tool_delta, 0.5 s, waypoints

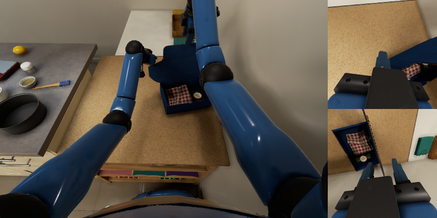R 110 362 677, -7 96 28, -15 -29 95, 50. L -65 521 691, 25 76 60, 92 0 -39, 0. Base. Head -3 54. Camera 752, 0 81 58, 100 0 0

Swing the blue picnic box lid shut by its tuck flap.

R499505505504500494500 L500500500501499500500 B500499500
